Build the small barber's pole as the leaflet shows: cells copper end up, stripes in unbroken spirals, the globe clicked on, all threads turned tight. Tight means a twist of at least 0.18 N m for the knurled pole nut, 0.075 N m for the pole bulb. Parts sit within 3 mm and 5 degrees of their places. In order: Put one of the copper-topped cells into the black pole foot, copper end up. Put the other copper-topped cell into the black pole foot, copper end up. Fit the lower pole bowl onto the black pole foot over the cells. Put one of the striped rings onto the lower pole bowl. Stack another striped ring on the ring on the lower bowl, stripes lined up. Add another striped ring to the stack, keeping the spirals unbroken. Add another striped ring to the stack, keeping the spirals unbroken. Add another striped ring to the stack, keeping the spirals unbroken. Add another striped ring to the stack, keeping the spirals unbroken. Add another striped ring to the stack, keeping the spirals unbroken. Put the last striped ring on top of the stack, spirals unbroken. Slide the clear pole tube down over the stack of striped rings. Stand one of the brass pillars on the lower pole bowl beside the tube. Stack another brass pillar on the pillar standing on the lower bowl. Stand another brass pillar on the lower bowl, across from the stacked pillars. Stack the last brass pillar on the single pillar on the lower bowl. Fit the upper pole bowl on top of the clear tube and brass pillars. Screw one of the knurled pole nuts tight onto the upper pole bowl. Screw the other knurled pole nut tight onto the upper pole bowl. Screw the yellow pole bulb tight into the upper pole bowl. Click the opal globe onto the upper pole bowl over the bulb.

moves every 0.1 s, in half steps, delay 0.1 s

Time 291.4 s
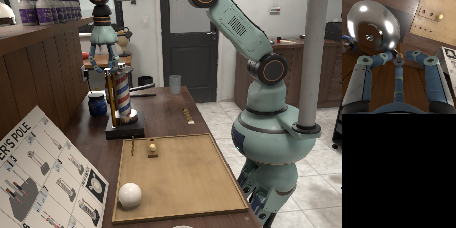C523 R440556491500600500494500400035t500475647i522513647m478513647e527494500

R500500500500390500500
R500500500500390500500
R500500500502390500500
R500502500502390500500
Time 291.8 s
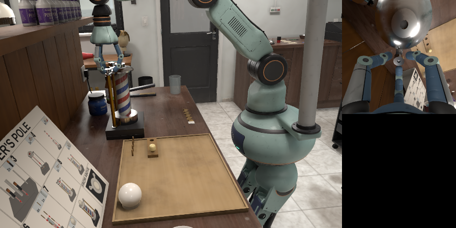C523 R440556491500600500571500429035t500475647i522513647m478513647e527494500

R500504500500396500500
R500504500500434500500
hold
hold
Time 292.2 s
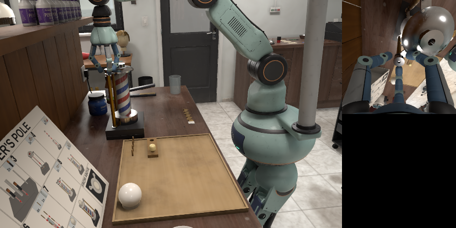C523 R440557491500600500600500491035t500475647i522513647m478513647e527494500

hold
R500500500500500500500t500505500i495497500m504497500
hold
Rt500505500i495497500m505497500
Rt500505500i495497500m505498500
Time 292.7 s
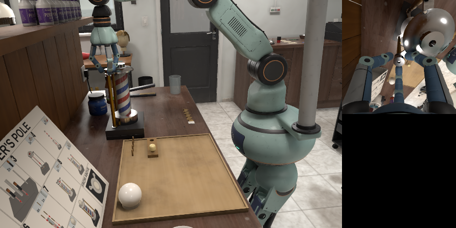C523 R440557490500600500600500492028t500478647i519511647m480511647e527494499

Rt500505500i495497500m505498500
Rt500499500i499499500m505497500
R500500500t500503498i496497497m503498498
Rt500508496i490494494m508495495
